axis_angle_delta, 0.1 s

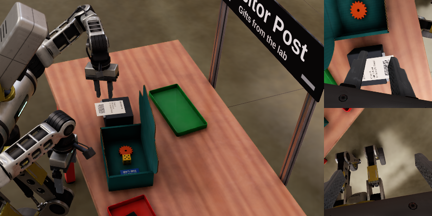R 337 -223 1072, 0 0 -100, 0 -100 0, 110. L 339 202 1026, 10 -10 -99, -99 0 -10, 34. Base. Camera 718 -1126 2239, -9 73 -68, 98 18 6

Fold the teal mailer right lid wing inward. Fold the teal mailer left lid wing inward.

right position: 0.0 0.1 0.0
left position: 0.0 0.0 0.0
base: -1.4 -0.1 5.9
